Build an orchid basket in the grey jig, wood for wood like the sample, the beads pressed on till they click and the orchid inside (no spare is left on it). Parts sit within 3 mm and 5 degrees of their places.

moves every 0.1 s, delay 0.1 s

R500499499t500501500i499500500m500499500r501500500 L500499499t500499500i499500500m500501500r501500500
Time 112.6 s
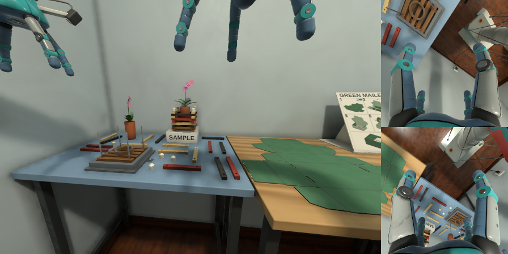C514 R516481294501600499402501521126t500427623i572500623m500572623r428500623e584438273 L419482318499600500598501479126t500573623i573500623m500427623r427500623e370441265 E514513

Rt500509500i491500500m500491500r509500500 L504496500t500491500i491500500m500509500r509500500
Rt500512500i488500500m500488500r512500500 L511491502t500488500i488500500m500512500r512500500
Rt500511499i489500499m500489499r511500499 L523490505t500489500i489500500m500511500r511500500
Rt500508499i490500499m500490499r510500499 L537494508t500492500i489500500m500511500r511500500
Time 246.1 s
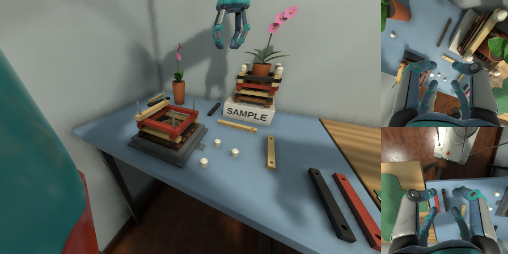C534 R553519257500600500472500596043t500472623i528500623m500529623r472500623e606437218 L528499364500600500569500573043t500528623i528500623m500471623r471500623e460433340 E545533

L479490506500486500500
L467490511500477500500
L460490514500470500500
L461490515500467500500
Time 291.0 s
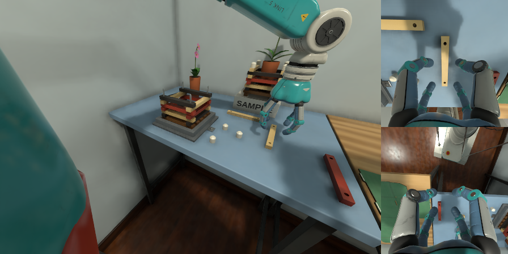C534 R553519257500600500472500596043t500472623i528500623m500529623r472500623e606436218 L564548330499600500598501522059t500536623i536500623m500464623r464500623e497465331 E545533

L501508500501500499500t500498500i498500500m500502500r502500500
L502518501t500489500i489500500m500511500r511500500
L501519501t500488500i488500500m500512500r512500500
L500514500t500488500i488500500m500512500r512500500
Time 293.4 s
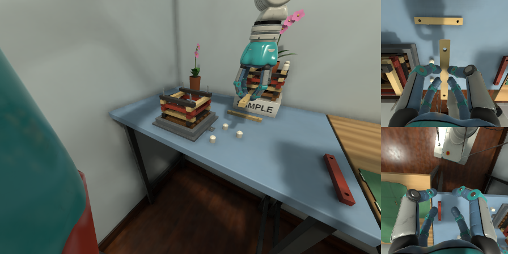C534 R553519257500600500472500596043t500472623i528500623m500529623r472500623e606436218 L543529339501600501598499521020t500517622i517500622m500483622r484500622e475448341 E545533

L458478516
L457481517
L456483517
L456486518e458491499
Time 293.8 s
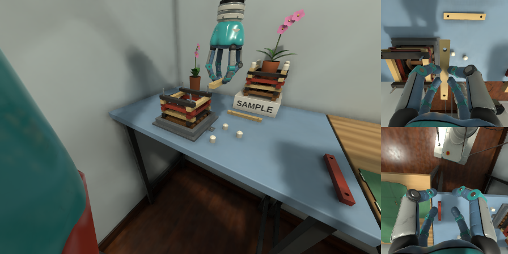C534 R553519257500600500472500596043t500472623i528500623m500529623r472500623e606436218 L522519347501600501598499521020t500517622i517500622m500483622r484500622e455442344 E545533

L455489518
L454494518
L453498519
L457503518
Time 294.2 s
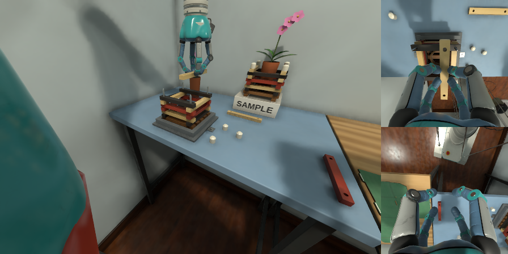C534 R553519257500600500472500596043t500472623i528500623m500529623r472500623e606436218 L502516355501600501598499521020t500517622i517500622m500483622r484500622e435440343 E545533

L462507515499500500500
L474509510
L484509506
L493505502
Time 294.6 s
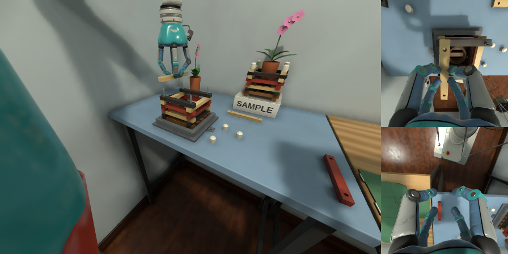C534 R553519257500600500472500596043t500472623i528500623m500529623r472500623e606436218 L487519361501600500598499521020t500517622i517500622m500483622r484500622e422442340 E545533

hold
hold
L500499500
hold
L500501500
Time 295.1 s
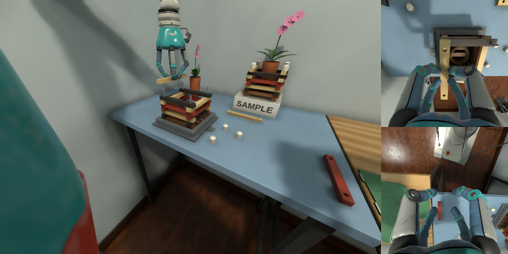C534 R553519257500600500472500596043t500472623i528500623m500529623r472500623e606436218 L486521361500600500598500521020t500517622i517500622m500483622r484500622e420443339 E545533

L501503500
L501504500500499500500
L501504500
L500504500501499500500
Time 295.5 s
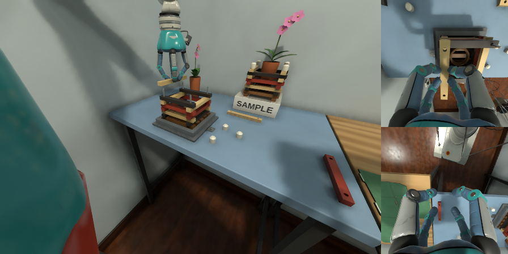C534 R553519257500600500472500596043t500472623i528500623m500529623r472500623e606436218 L487522362500600500598500522020t500517622i517500622m500483622r484500622e421443340 E545533

L500504499
L500504499
L499504499
L499504500i481499490m500521489r519499490
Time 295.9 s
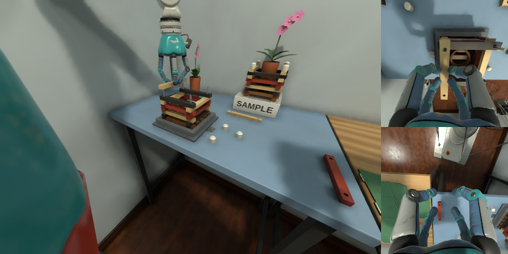C534 R553519257500600500472500596043t500472623i528500623m500529623r472500623e606436218 L487525362500600500597500523020t500517622i517500622m500483622r484500622e422444340 E545533

L500504500i481499490r519499490
Li481499489r519499489
Li481499489r519499489
Li481499489r519499489
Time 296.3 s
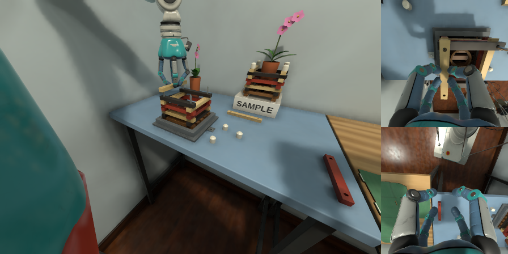C534 R553519257500600500472500596043t500472623i528500623m500529623r472500623e606436218 L487527361500600500597500523020t500517622i517500622m500483622r483500622e422445341 E545533

L500499500500500500500i481499489r519499489
Li481499489r519499489
L500500501i481499489r519499489
L500502501i481499489r519499489
L500504500i481499489r519499489
L500505500i481499489r519499489
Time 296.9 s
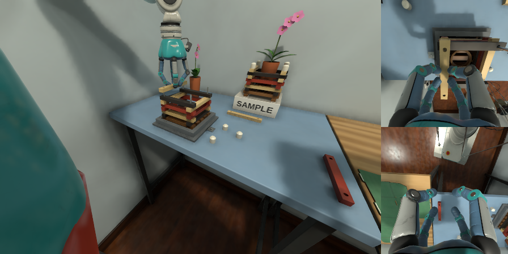C534 R553519257500600500472500596043t500472623i528500623m500529623r472500623e606436218 L487527362500600500597500523020t500517622i517500622m500483622r483500622e423445341 E545533

L500505500i481499489r519499489
L500505501i481499490r519499489e504499501
Li481499490r519499489
L500500500i481498490r519498489
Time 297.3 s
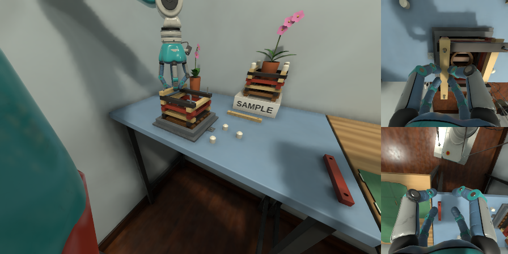C534 R553519257500600500472500596043t500472623i528500623m500529623r472500623e606436218 L487530362500600500597500523020t500517622i517500622m500483622r483500622e424445341 E545533

Li481498490m500521488r519498489
Li481498490r519498489
Lt500490495i484499492m500517491r516499492
Lt500496498i494499497m500507497r506499497
L500501500t500501500i501500500m500499500r499500500
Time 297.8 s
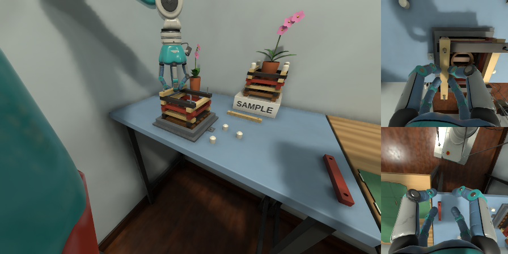C534 R553519257500600500472500596043t500472623i528500623m500529623r472500623e606436218 L487530362500600500597500523021t500517622i517500622m500483622r483500622e424445341 E545533

Lt500502500i502500500m500498500r498500500
Lt500503500i503500500m500497500r497500500
Lt500504500i503500500m500497500r497500500
Lt500509500i509500500m500492500r491500500
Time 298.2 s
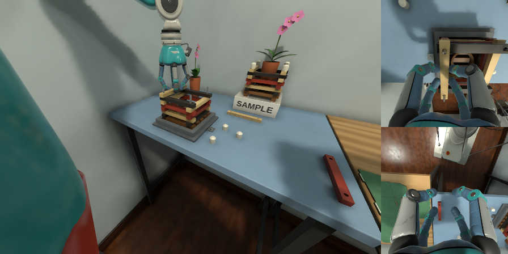C534 R553519257500600500472500596043t500472623i528500623m500529623r472500623e606436218 L487531362500600500597500523027t500520622i520500622m500479622r480500622e424445341 E545533

Lt500508501
Lt500505501i506500501r494500501
L500495500t500506501i507500501m500493501r492500501
L500489499t500508501i509500501m500491501r491500501
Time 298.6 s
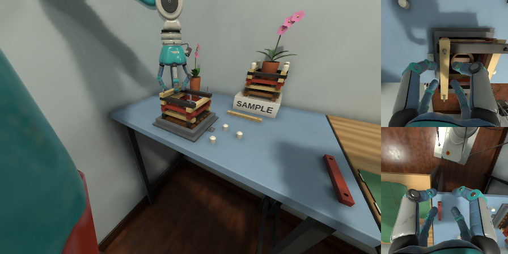C534 R553519257500600500472500596043t500472623i528500623m500529623r472500623e606436218 L487531362500600500597500523042t500528623i528500623m500472623r472500623e424445341 E545533

L505480499500496500500t500507500i507500500
L518472499500489500500
L533472499500482500500
L543481499500476500500
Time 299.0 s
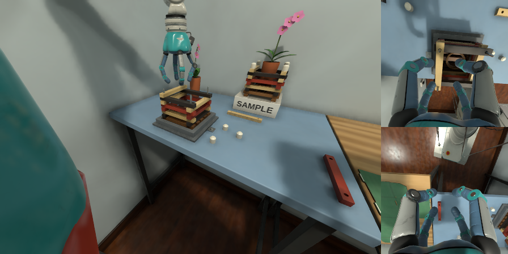C534 R553519257500600500472500596043t500472623i528500623m500529623r472500623e606436218 L493522362500600500594499534058t500536623i535500623m500465623r465500623e425443341 E545533

L548491499500473500500
L550499499500470500500e551498504
L550506499500468500500
L550511499500467500500
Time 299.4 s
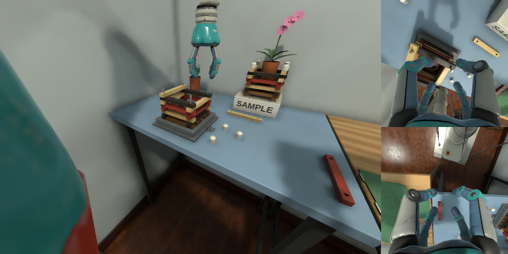C534 R553519257500600500472500596043t500472623i528500623m500529623r472500623e606436218 L514519362500600500571500570058t500536623i536500623m500464623r464500623e444441344 E545533

L547516499501467500500
L545520499501467500500
L544525499501467499500
L542528499501469499500
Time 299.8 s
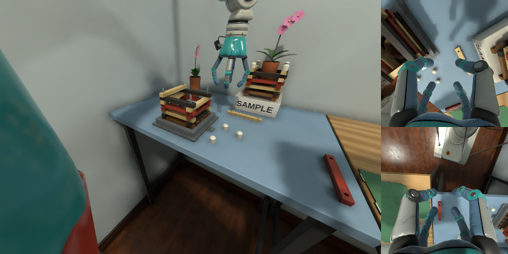C534 R553519257500600500472500596043t500472623i528500623m500529623r472500623e606436218 L535528362499600500528500596058t500536623i536500623m500464623r464500623e467447343 E545533

L537531499500472499500
L531533500500476499500
L523530500501482499500
L513523500501488500500
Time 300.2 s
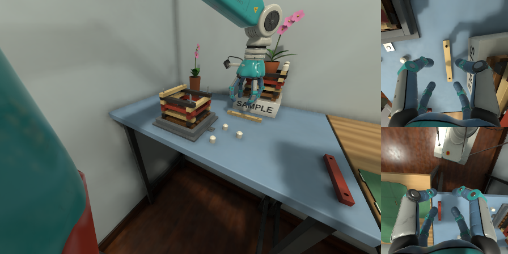C534 R553519257500600500472500596043t500472623i528500623m500529623r472500623e606436218 L551543362500600499488500599058t500536623i536500623m500464623r464500623e486460338 E545533

L505514499500493500500
L501505499
hold
hold
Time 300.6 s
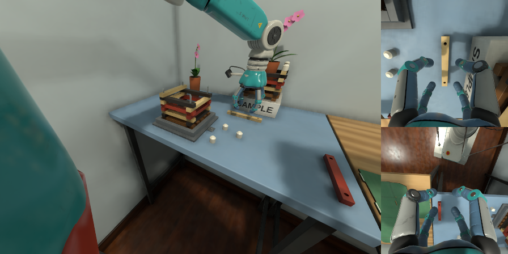C534 R553519257500600500472500596043t500472623i528500623m500529623r472500623e606436218 L553548362500600500479500598058t500536623i536500623m500464623r464500623e491467335 E545533

L499509501501501500500t500497500i497500500m500504500r504500500
L498519502t500488500i488500500m500512500r512500500
L499520501i488500500m500513500r513500500
L500513500t500488500i488500500m500513500r513500500
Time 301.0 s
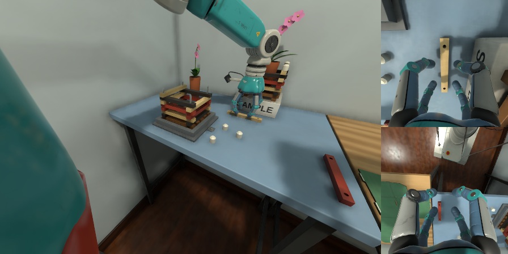C534 R553519257500600500472500596043t500472623i528500623m500529623r472500623e606436218 L553554363500600500480500598045t500529623i530500623m500471624r471500624e492470335 E545533

L500506499t500489500i488500500m500511500r511500500
L499502500t500495498i493500497m500507497r507500497
Lt500498500i497500500m500504499r504500499
Lt500496498i494500497m500507497r507500497
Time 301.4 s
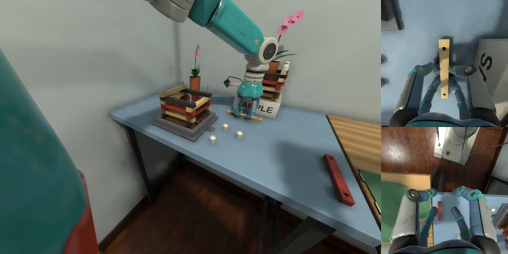C534 R553519257500600500472500596043t500472623i528500623m500529623r472500623e606436218 L553557363500600500480500598025t500519623i519500623m500481623r481500623e493473334 E545533

Lt500489496i486500494m500515494r515500494
Lt500484492i478500488m500523488r522500488
Lm500523488r522500488
Lm500522488
L499497499
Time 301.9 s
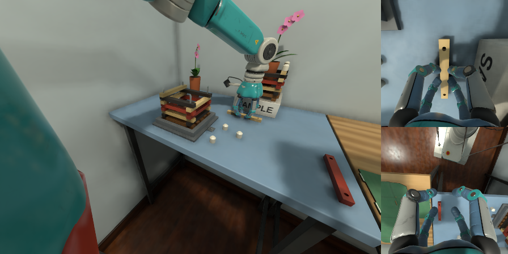C534 R553519257500600500472500596043t500472623i528500623m500529623r472500623e606436218 L553557363500600500480500598020t500516622i517500622m500483623r483500622e493473334 E545533

L499493499
L498487499500502500500
L493476497500513500500
L487468495500524500500
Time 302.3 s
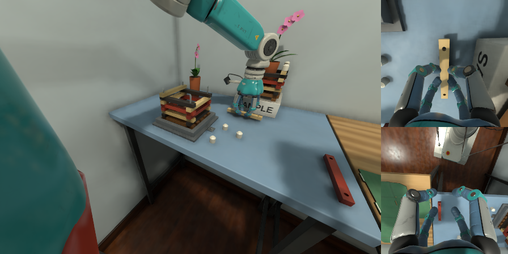C534 R553519257500600500472500596043t500472623i528500623m500529623r472500623e606436218 L552554362500600500484500599020t500516622i517500622m500483623r483500622e492471335 E545533

L482468494500531500500
L479474493500535500500
L478478492499536500500
L478480492499536501500e476479507
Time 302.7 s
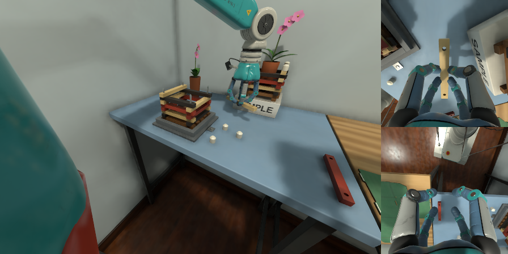C534 R553519257500600500472500596043t500472623i528500623m500529623r472500623e606436218 L545541360500600501532499595020t500516622i517500622m500483623r483500622e482459340 E545533

L477480492500537501500e476480506
L477481492500537500500
L475481492500536500500
L474481492500535501500
